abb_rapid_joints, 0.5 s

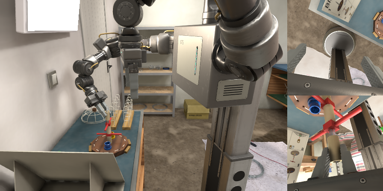R joints 88 32 -112 80 -65 46 2, 473 -202 1040, -50 48 -72, -69 -73 -1, 21. L joints 136 25 -108 131 -63 33 -163, 380 160 1285, 0 0 -100, 0 -100 0, 110. Torso joints 895. Base. Camera 441 682 1451, -17 -92 -34, -98 19 -1
T_ROB_R: MoveAbsJ [88.0,32.2,-111.9,79.5,-65.2,46.3,2.3], vmax, fine, tool0;
T_ROB_R: g_MoveTo 21.3;
T_ROB_L: MoveAbsJ [136.3,25.3,-108.4,131.4,-63.4,32.6,-162.8], vmax, fine, tool0;
T_ROB_L: g_MoveTo 110.0;
Set_torso [894.7];
Set_base [0.0,0.0,0.0];

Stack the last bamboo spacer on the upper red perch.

T_ROB_R: MoveAbsJ [86.1,31.3,-112.6,77.5,-64.2,45.8,1.1], vmax, fine, tool0;
T_ROB_R: g_MoveTo 0.3;
T_ROB_L: MoveAbsJ [136.2,25.3,-108.4,131.3,-63.4,32.6,-162.9], vmax, fine, tool0;
